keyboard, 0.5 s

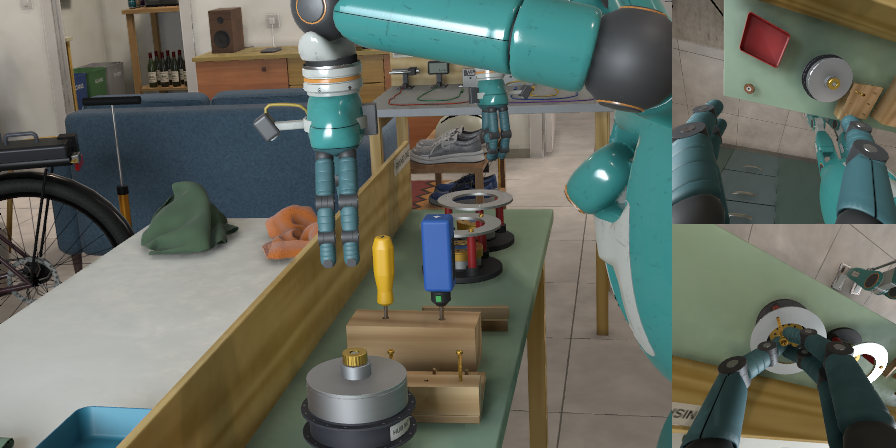R 289 458 2159, 1 99 -12, 22 -12 -97, 0, tips 0 -5 146, 12 7 146, -12 4 147. L -12 306 1097, 1 100 0, 7 0 100, 126, tips 0 75 145, 12 -74 147, -12 -74 147. Base. Camera 637, -2 26 96, 100 7 0

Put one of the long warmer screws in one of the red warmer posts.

R> a2 f6
